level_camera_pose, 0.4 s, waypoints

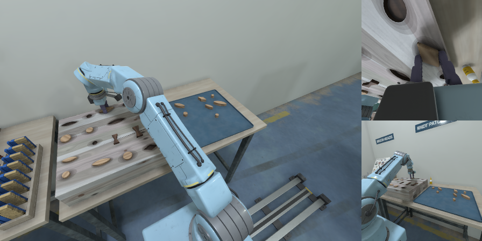R -370 516 586, 0 100 2, -15 -2 99, 31. Base. Camera 629, 0 71 71, 100 0 0
R407629397500600502485498599031 B500500500

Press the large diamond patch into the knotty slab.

R407629397500600501485499599047
